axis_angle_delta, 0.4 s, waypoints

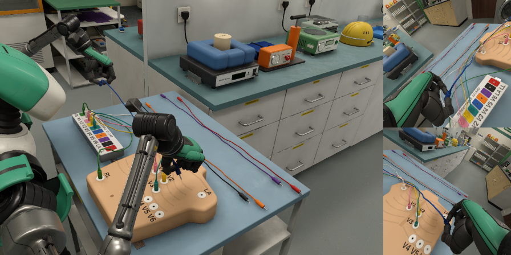R 426 -299 1020, -5 19 -98, 99 10 -3, 1, tips 17 36 106, 18 58 108, 7 45 62, -10 43 56, -22 42 51. L 443 226 1032, -16 -10 -98, -93 34 12, 1, tips 18 -35 107, 18 -57 108, 7 -45 62, -10 -43 56, -22 -41 51. Base. Camera 95 -792 1523, 51 68 -53, 82 -57 5

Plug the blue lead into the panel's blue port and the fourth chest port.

right position: -2.3 0.4 -2.8; rotation: 0.99 0.08 0.09 14.5; gripper: 0.0; thumb: 0.2 0.5 -0.2; index: 0.1 -0.6 -0.3; middle: 0.0 0.0 0.0; ring: 0.0 0.0 0.0; little: 0.1 -0.1 0.1
left position: -1.3 -2.8 -2.1; rotation: -0.91 0.28 -0.30 15.7; gripper: 0.0; thumb: 0.0 -0.9 -0.5; index: 0.2 0.8 -0.5; middle: 0.0 0.0 0.1; ring: 0.0 0.0 0.0; little: 0.0 0.0 0.0
base: 0.0 0.0 0.0
